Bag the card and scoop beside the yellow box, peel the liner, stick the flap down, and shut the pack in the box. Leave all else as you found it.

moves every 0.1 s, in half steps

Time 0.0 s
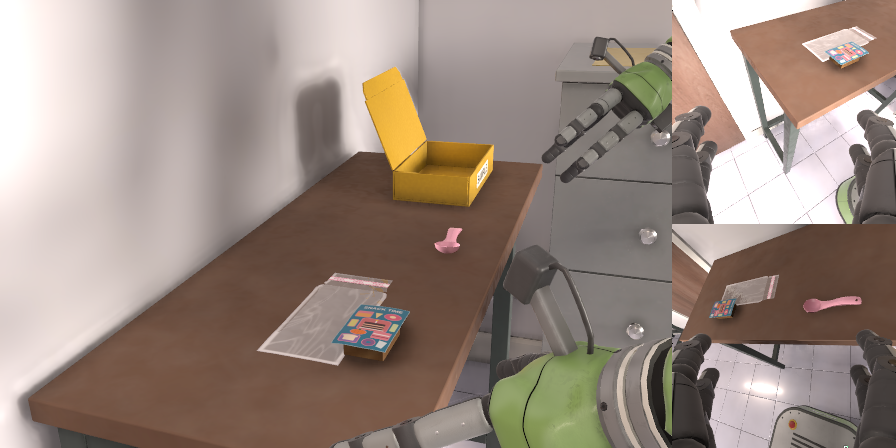C521 R572561470424563486516540590126t518426647i518574647m482574647r482426647e688526443 L517572344450557565580501560126t518574647i518426647m482426647r482574647e594540365

L499498502
R473510505509490499500 L471480505495506496500
R430524513521474495500 L423450507488514492500
R394524518531462492500 L391426521484520490500
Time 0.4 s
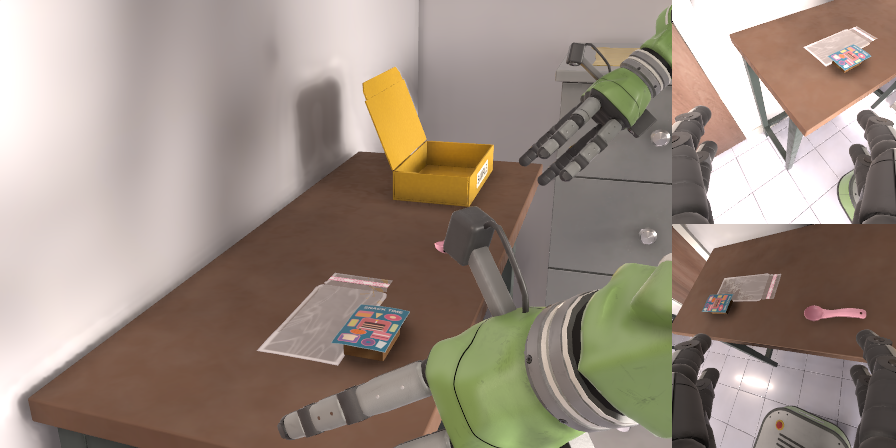C521 R564565471427566483506531595126t518426647i518574647m482574647r482426647e682531448 L507565345456562565584501555126t518574647i518426647m482426647r482574647e589538361

R380514515534460493500 L384418540482520491500
R383500507534460493500 L395416558484520492500
R390486499535460491500 L409416572486518493500
R397470491537462492500 L424416588485516495500
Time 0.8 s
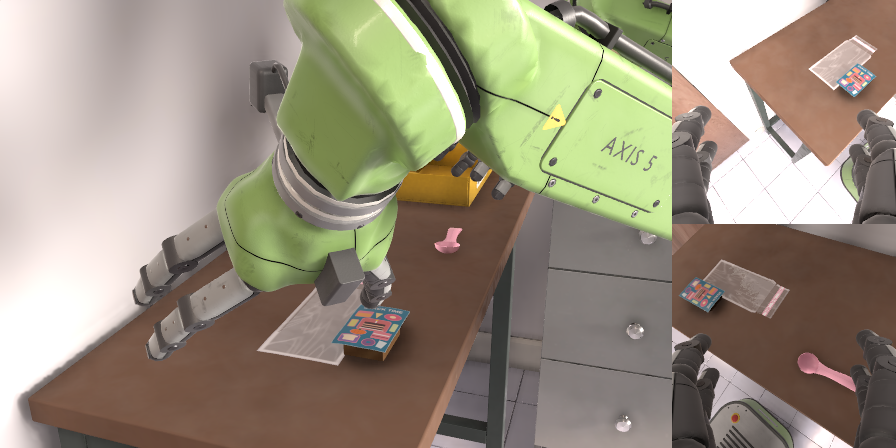C521 R539565472437575481478506597126t518426647i518574647m482574647r482426647e654538462 L486549358470572563591501542126t518574647i518426647m482426647r482574647e570529355

R402458484536462494500 L437420601487514495500
R409448476536462494500 L451426610487514495500
R417440471536462494500 L460434619489514496500
R428432464537464492500 L474444629489514496500e452470551
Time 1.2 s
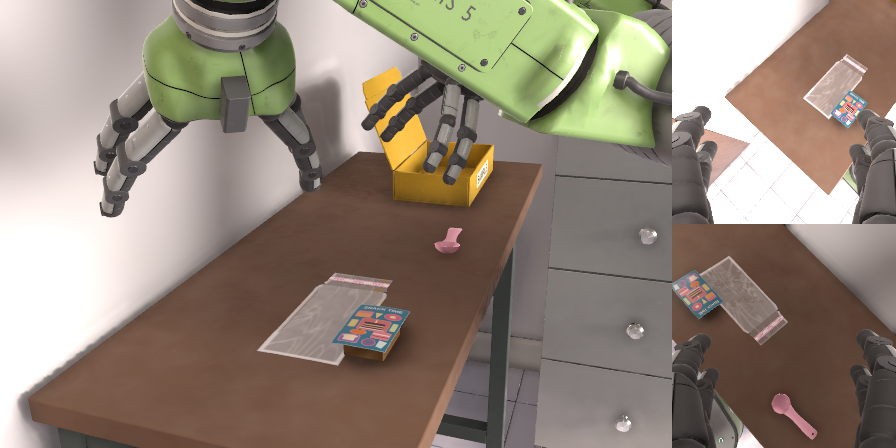C521 R520554467445583486452483586126t518426647i518574647m482574647r482426647e628534467 L475535381479579558595501533126t518574647i518426647m482426647r482574647e557520362

R438428459539464492500 L491460635489514494500e461480556
R451424453539464492500 L499474604493512495500
R464424451539464492500 L504488550
R478424450539466491500 L506494508
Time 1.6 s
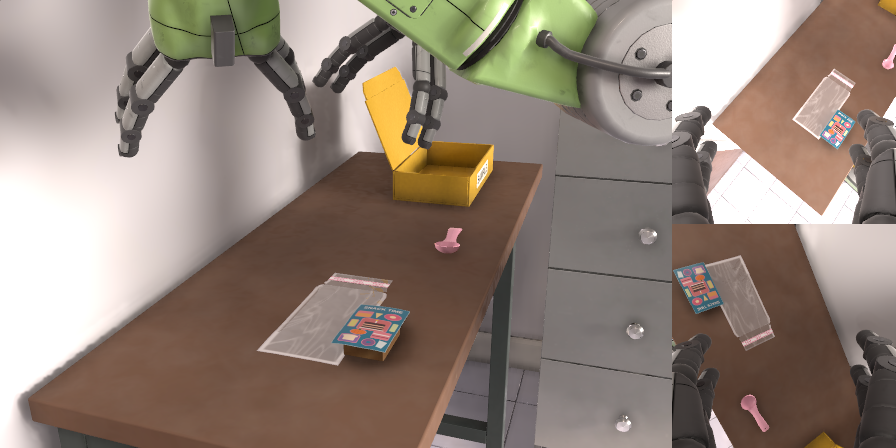C521 R510539458453588497431465563126t518426647i518574647m482574647r482426647e608523463 L475531399485582555596500526126t518574647i518426647m482426647r482574647e551517371

R489428447539466491500
R503438448540466489500
R514452454539468486500e469468457 L504498501500500500500
R518468468529476491500e482480468 L503498503
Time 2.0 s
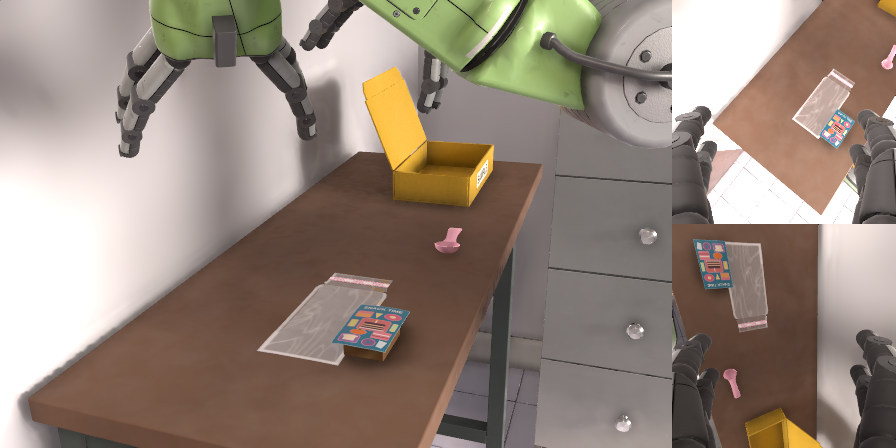C521 R510528447460591512416458534126t518426647i518574647m482574647r482426647e599514454 L475531398485582555596500526126t518574647i518426647m482426647r482574647e551517371

R511486487514490496500e493492485
Re497496497
hold
hold
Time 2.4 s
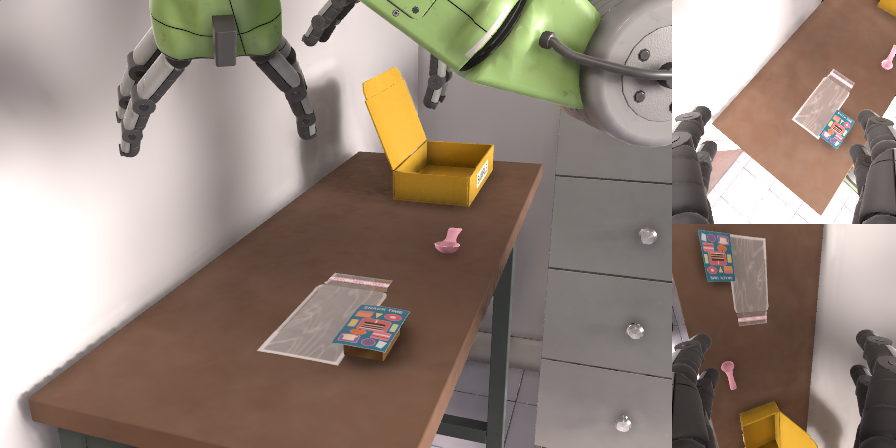C521 R511527447460591515415457531126t518426647i518574647m482574647r482426647e599513452 L475531398485582555596500526126t518574647i518426647m482426647r482574647e551517371

hold
hold
R504498499 L504496499
hold
hold
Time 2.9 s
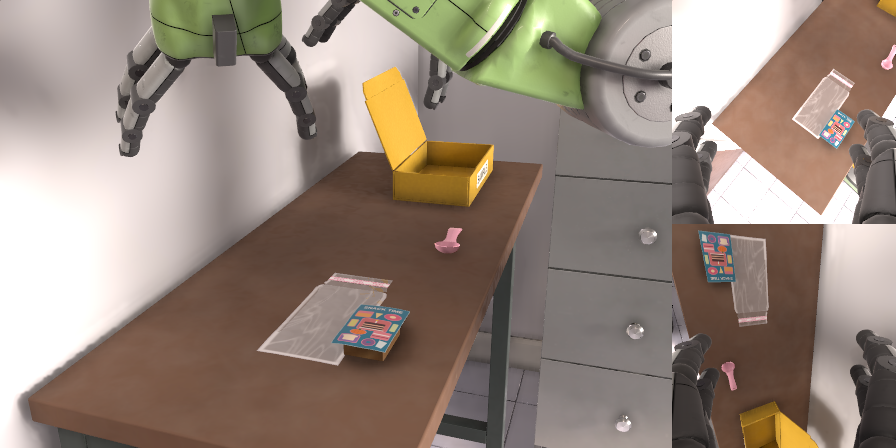C521 R511527447460591514415457531126t518426647i518574647m482574647r482426647e599513452 L475530398485582555596500526126t518574647i518426647m482426647r482574647e551517371

hold
R504498501 B498504499
B491513498
B482526496
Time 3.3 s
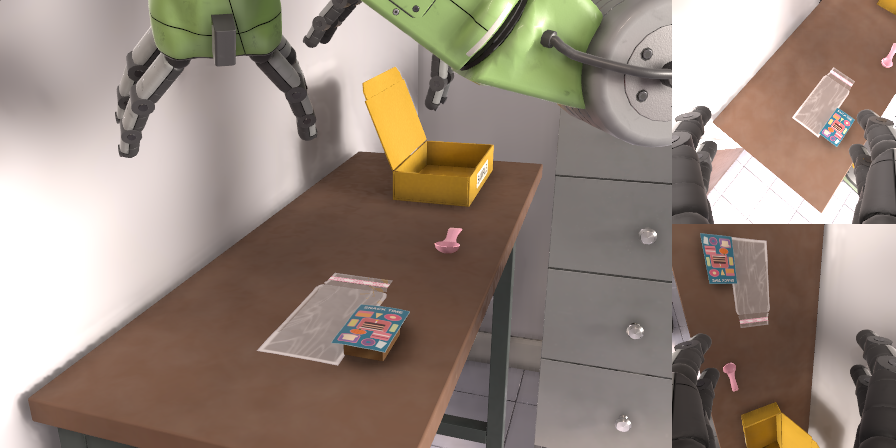C521 R512527445460591514415458531126t518426647i518574647m482574647r482426647e599513450 L475530396485582555597500526126t518574647i518426647m482426647r482574647e551517368

B475538495
B470547494
B468550493
B469549493
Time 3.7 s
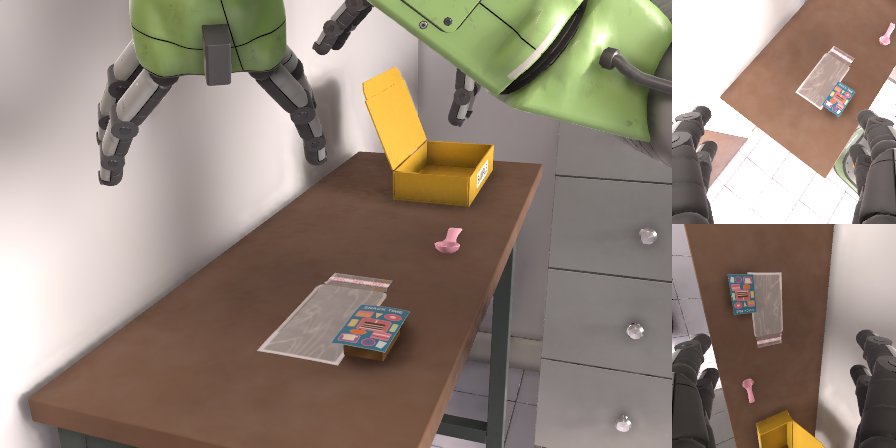C521 R515526422460590516416457532126t518426647i518574647m482574647r482426647e602513429 L478530374486582556597500524126t518574647i518426647m482426647r482574647e553517349

B473543494
L502498513 B479533495
R503502516498500499500 B487520497
R504500512
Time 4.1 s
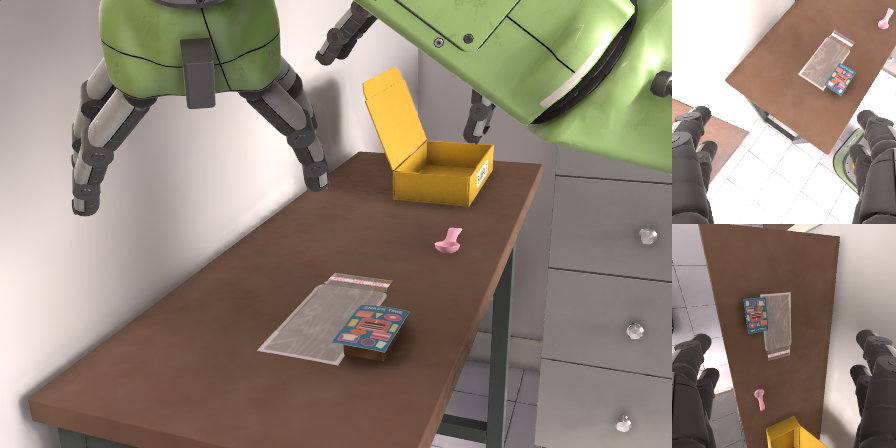C521 R516527409461591516416458534126t518426647i518574647m482574647r482426647e603513413 L478530362487582556597500523126t518574647i518426647m482426647r482574647e553517333

hold
hold
hold
hold
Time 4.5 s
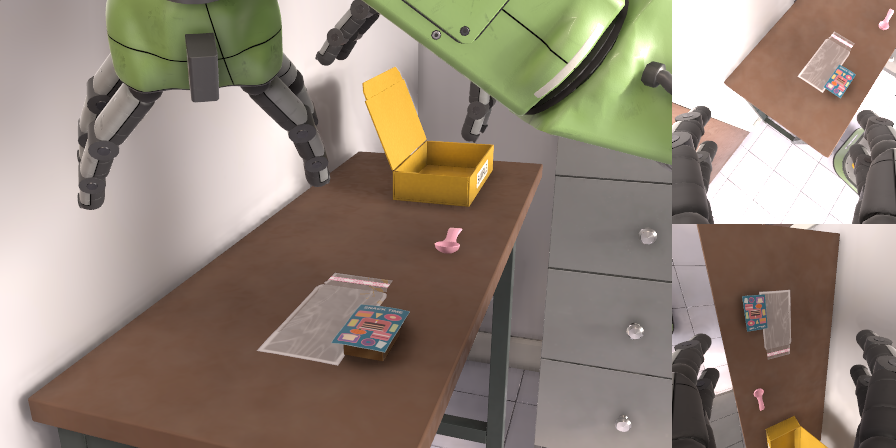C521 R516527412461591515416458534126t518426647i518574647m482574647r482426647e603513413 L478530364487582556597500523126t518574647i518426647m482426647r482574647e553517333

hold
hold
hold
hold
